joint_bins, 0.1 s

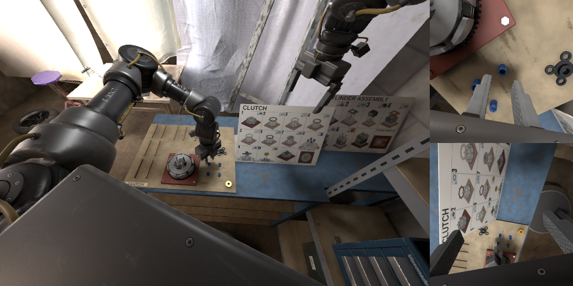R joints 134 -5 -139 73 -49 56 -145, 591 -66 402, 0 0 -100, -71 -70 0, 110. L joints 93 27 -119 115 -63 -9 60, 440 204 79, 0 0 -100, 91 -42 0, 28. Torso joints 783. Base. Head 24 52. Camera 119 30 672, 56 25 -79, 41 -91 0

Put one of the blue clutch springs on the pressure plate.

128 128 128 128 128 128 128 255 125 128 127 125 130 126 125 66 128 128 128 128 128 128
